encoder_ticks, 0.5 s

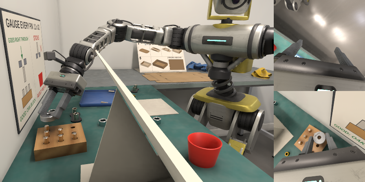R joints 98 34 -116 68 -89 29 18, 690 -193 883, 65 26 -71, 37 -93 0, 42. L joints 38 106 -31 112 105 -92 13, 303 463 960, 0 0 -100, 0 100 0, 110. Torso joints 331. Base. Camera 882 324 1096, -69 -67 -28, -70 71 3
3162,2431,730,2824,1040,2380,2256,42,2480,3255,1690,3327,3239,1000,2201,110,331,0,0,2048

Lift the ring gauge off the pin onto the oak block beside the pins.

3187,2445,658,2918,922,2333,2421,31,2480,3256,1689,3328,3239,1002,2201,110,332,0,0,2048
